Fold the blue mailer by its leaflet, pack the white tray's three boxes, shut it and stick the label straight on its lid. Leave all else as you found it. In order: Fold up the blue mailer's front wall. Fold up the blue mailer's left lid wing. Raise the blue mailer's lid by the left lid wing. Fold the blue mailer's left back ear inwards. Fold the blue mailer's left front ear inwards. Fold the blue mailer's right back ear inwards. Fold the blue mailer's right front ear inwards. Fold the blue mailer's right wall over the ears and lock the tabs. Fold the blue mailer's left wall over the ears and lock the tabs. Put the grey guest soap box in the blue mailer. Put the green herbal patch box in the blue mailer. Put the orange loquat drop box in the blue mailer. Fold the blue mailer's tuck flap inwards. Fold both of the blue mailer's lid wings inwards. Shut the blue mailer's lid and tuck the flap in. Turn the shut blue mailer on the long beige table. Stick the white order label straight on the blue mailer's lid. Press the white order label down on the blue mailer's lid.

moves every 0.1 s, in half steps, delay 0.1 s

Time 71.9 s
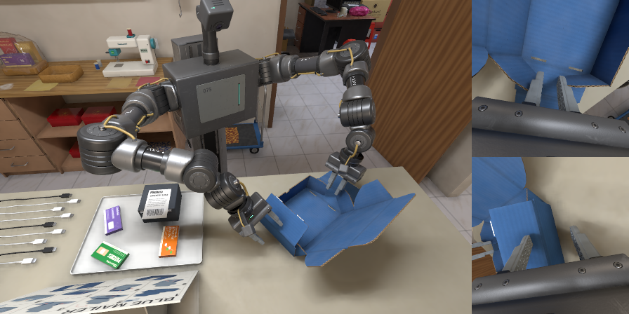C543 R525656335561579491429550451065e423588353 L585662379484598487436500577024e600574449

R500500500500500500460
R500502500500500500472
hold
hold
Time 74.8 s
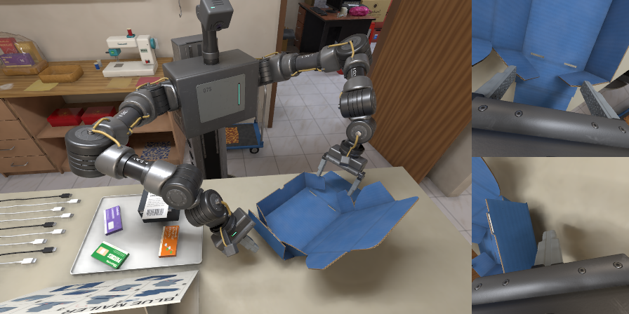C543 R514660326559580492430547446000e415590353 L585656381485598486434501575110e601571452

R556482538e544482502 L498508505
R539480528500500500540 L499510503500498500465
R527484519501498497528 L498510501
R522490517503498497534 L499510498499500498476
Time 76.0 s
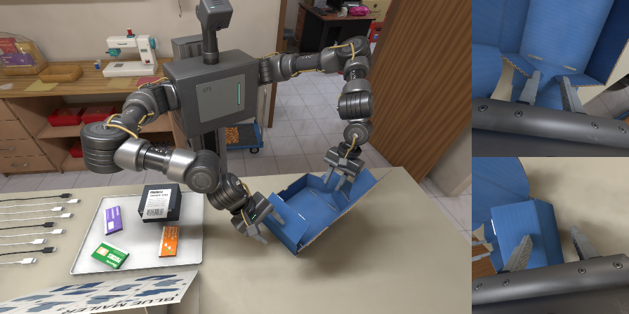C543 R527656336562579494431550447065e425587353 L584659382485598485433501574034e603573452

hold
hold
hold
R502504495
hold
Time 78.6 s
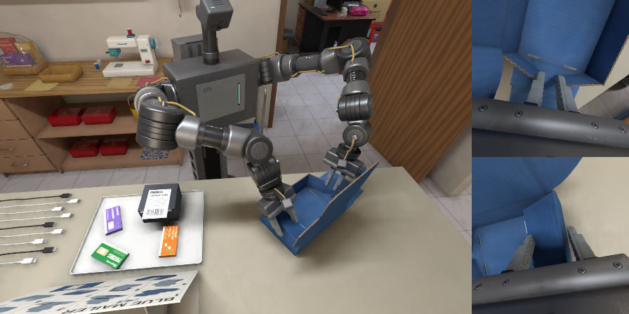C543 R539662343536588469422511439057e456579361 L584661382485598486433501574021e603573452

R500532489491500510500
R496532491494500507491
R493532492496500506500
R493528494497500503491
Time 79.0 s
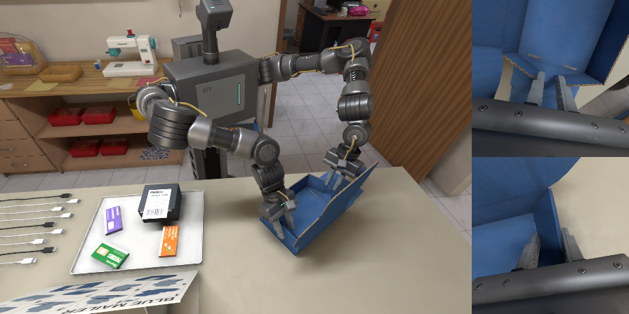C543 R539667341531587463421502439036e462580364 L584661382485598486433501574021e603573452

R492522490
R492518490501500502490
R487514488501500502490
R489510489501500502490
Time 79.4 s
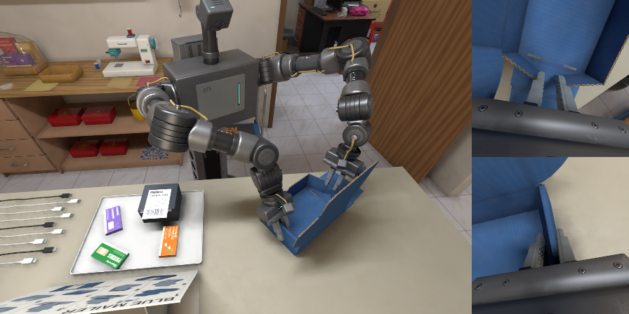C543 R537670340530587461421500439020e462582363 L584661382485598485433501574021e603573452

R492508490501500502490
R495506493501500502493
R498504494500500500494
R499504496500500500495
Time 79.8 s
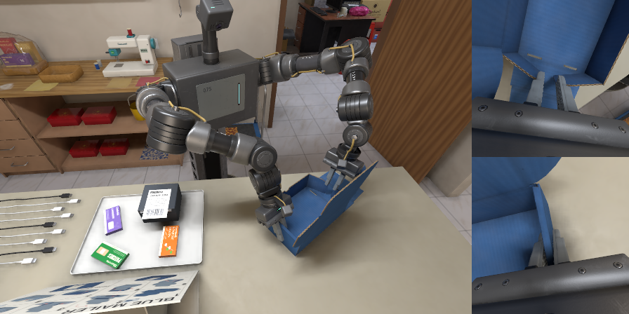C543 R536670339530587462421500439010e461583363 L584661382485598485433501574021e603573452

R499502496500500500495
hold
hold
hold
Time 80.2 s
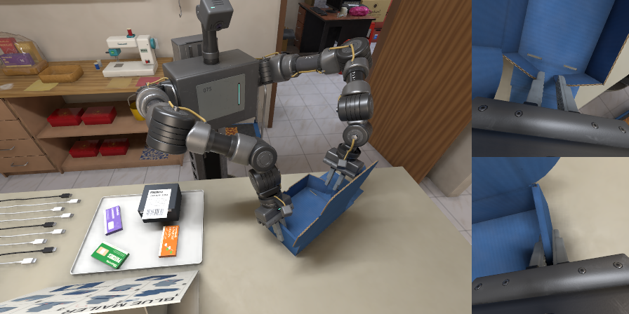C543 R536670339530587461421500439008e461583362 L584661382485598486433501574021e603573452

hold
hold
hold
R499502496502500499509
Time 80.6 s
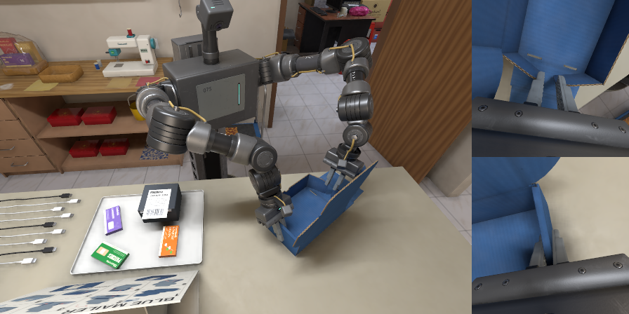C543 R536671339530587461421500439008e461583363 L584661382485598486433501574021e603573452

hold
R499504498
R502514499
R503524501
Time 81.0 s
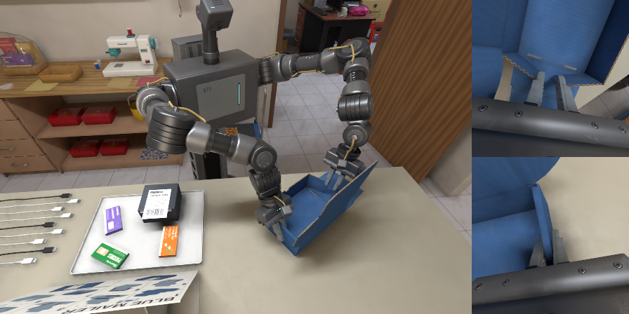C543 R536671339530587462421500439009e461583362 L584661382485598486433501574021e603573452

R503530501
R503536501
R504540500
R504542500
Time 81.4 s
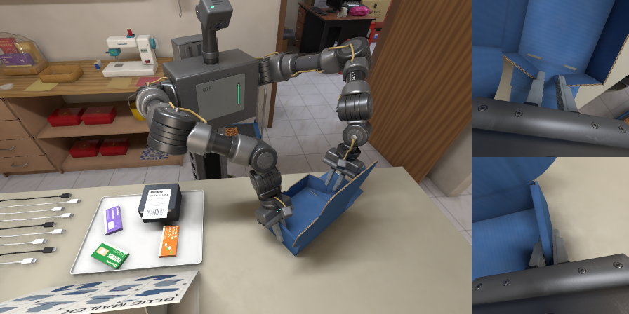C543 R536672339529588463421500439009e461584362 L584661382485598485433501574021e603573452

R504544500
R504544499
R506544498494498496507
R506542498493498494514
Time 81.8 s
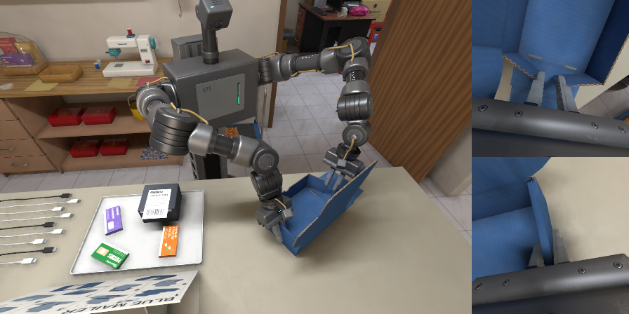C543 R536673340527589464420500439010e462585363 L584661382485598485433501574021e603573452

hold
hold
hold
R507536495 L501506497
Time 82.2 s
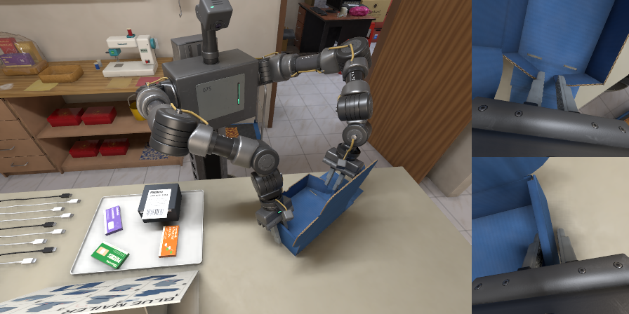C543 R536673340527590467421501439024e462585363 L584661382485598485433501574021e603573452

R506522493e504508499 L501490497
R506508493486500493500 L504474499503500501540
R506494493 L516470507501502502540
R506484493 L529480519500506500540
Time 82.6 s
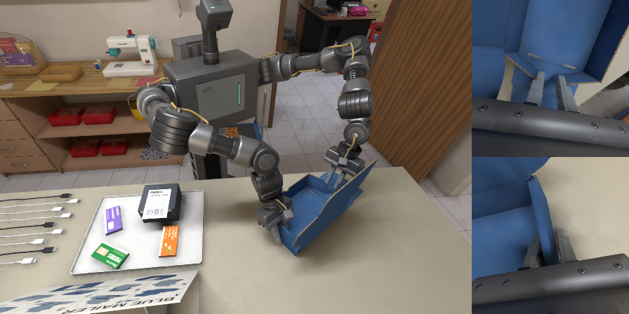C543 R536673340527590466421501439024e462584363 L584658382485598486433500574023e602572452

R505484496 L536496527500508500540
R506490498494500496484 L534508527500508500532
L523524519500508500500
L510540509500506500511
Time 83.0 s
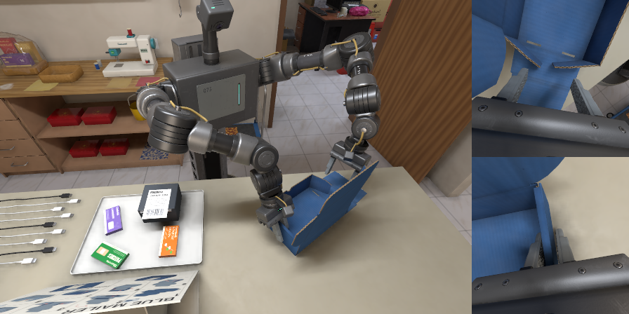C543 R537671339529588463421500438013e462582363 L591657387484598487437500577076e605570457

L497566497
L484580487500502500500
R500502500497500499497 L457566468
L435538450
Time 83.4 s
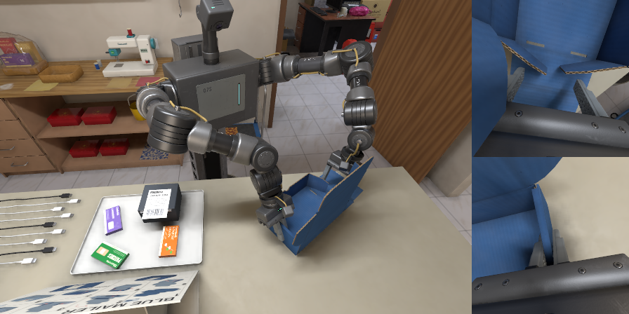C543 R537671339529588463421500438009e461582363 L590669386483598487439500579084e607577455

L418516440500500500500
L422510443500500500526
L449508462
L476504482
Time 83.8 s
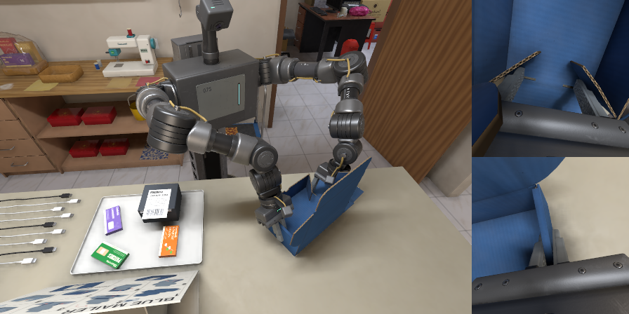C543 R536671339529588462421499439009e461582363 L576673376484598487438500579085e599581444

R506502504499498498500
hold
hold
hold
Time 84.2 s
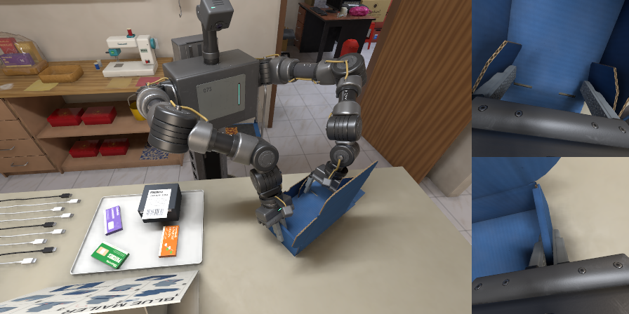C543 R536671339528588461420499440009e462582363 L575673375484598487438500579110e597582442

R503508503
R505512502
hold
hold
hold
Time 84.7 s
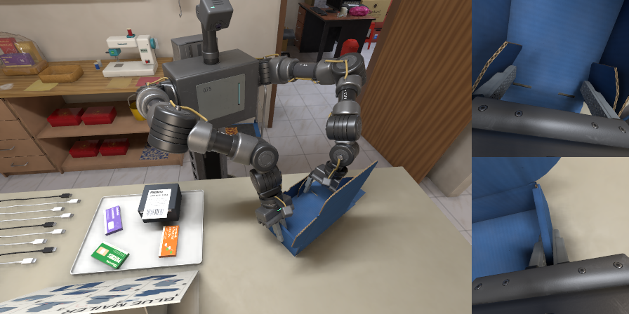C543 R536671339528588462420500440009e462582363 L575673375484598487438500579110e597582442

hold
hold
L508500503502502499490e499490503
L536500527502502499490
L569498550502502499490
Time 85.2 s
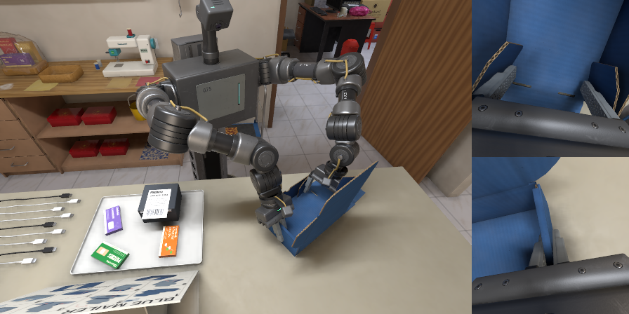C543 R536671339528588462420500440009e462582363 L575673375484598487438500579110e597582442

R503514503 L593494567500500500490
L590488565498492501460e567504577
L574482550494462502460e565508582
L560474537490432502460
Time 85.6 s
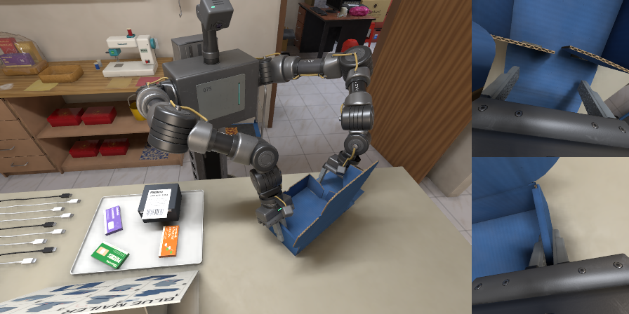C543 R537671339529588462421500439009e462582363 L591671387484598485436501577100e607580454

L552472529488412503500
L552476529486408501460
L553488531486406501460
L554496534486406501460
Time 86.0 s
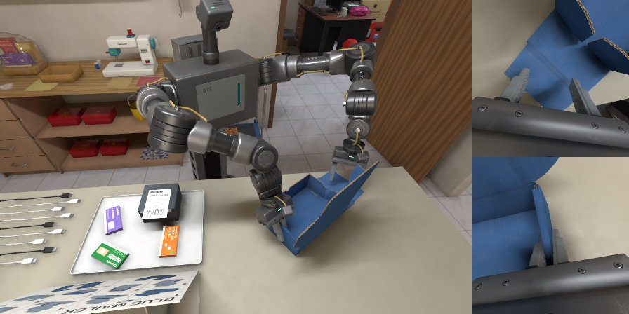C543 R537671339529588462421500439009e462583363 L601666394496596471405505530061e617581469

L555502536484406504460
L556504538484406504461e517506536
L557506540486406501500e509500522
L551504536487414501500e505498513
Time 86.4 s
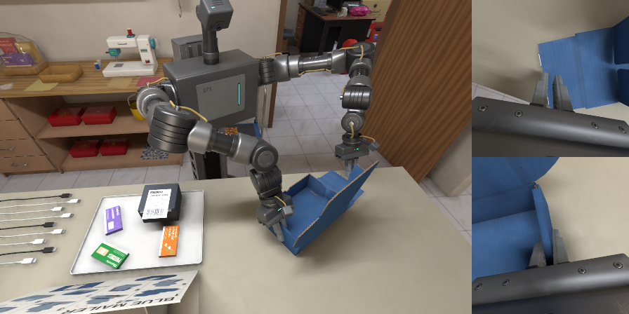C543 R537671339529588462421500439009e462582363 L612666401515592464405503468003e622584479

L534504525492444501500e502502506
hold
L504502500500496500500
hold
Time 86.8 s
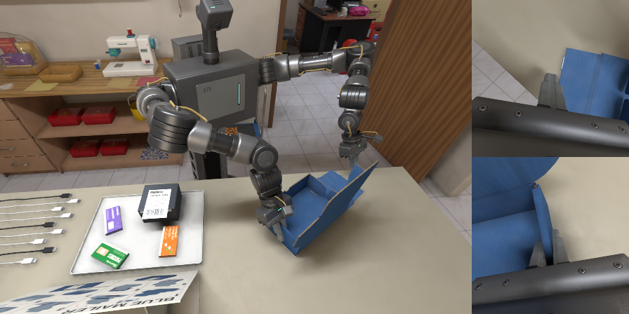C543 R537671339529588462421500439009e462582363 L617667406526591466421500439000e623584481

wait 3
L501502497
hold
hold
L501506497
L498526494
L494548490
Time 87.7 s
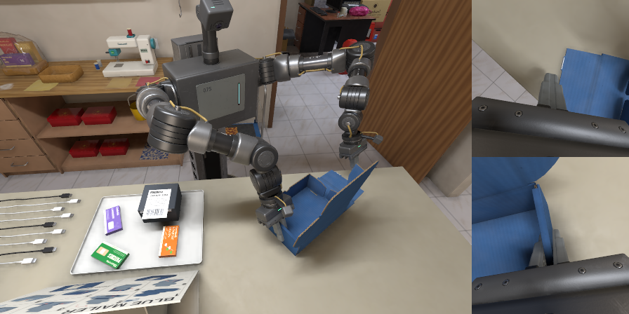C543 R537671339529588462421500439009e462582363 L617667405526591466421500439000e623584481

L492552490
L494538491
L492520490
L487508488
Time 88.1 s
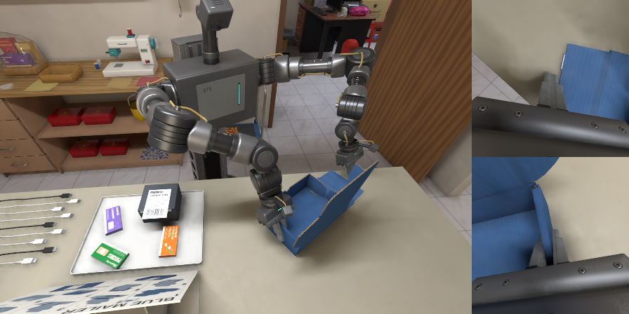C543 R537671339529588462421500439009e462582363 L616675404526591467421500439000e623589478

L486506486
L489504487
L492496490498500505500
L494486491495500509500
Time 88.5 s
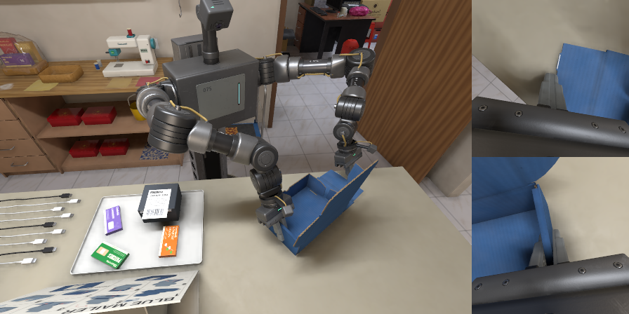C543 R537671339529588462421500439009e462582363 L615675403526591467421500439000e622589476

L492474490490500513500
L489466489487502516500
L483464485483502522500
L478466483481502527500e516502552
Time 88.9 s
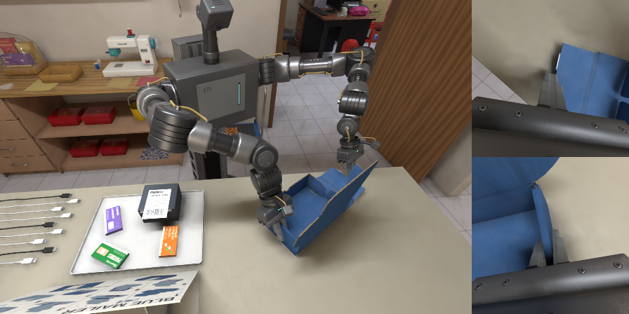C543 R537671339529588462421500439009e462582363 L614671402519590462421491439000e624588480

L474466478479502528500
L468466474483502522500
L464468469493502509500
L459474467504500494500
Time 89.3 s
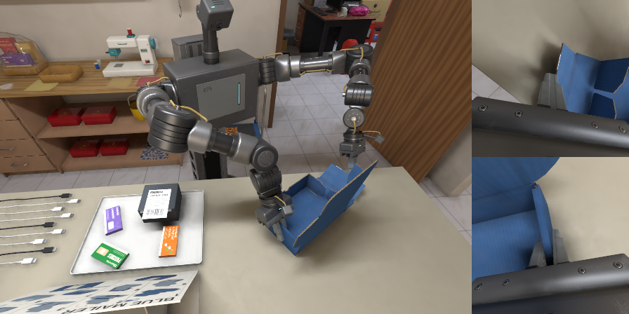C543 R536671339529588461421499439009e461582363 L611664400506587451424473441000e626589489

L459480467511500485500
L460484469512500482500
L464492469510500487500
L468500474506500493500
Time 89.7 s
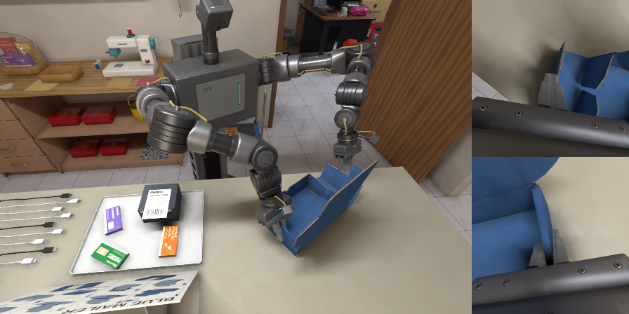C543 R536671339529588462421500439009e462582363 L603660394514589457422483440000e621583477

L480510482501500502500
L493522492497500508500
L503538501487500520500
L508546503476502533500
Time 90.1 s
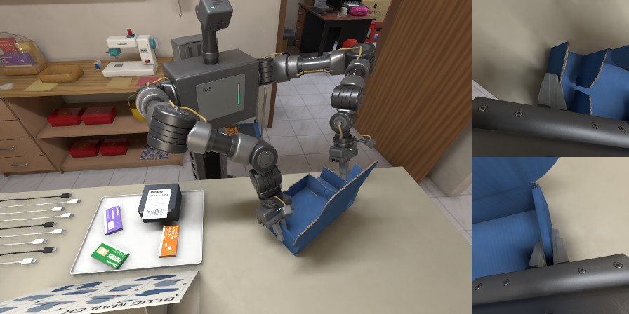C543 R536671339529588462421500439009e462582363 L600662391513589457422482440000e619583471

L511552506472502537500e550580594
L511544506473500534500e538572584
L503520501480500525500e522544560
L496492495487500516520
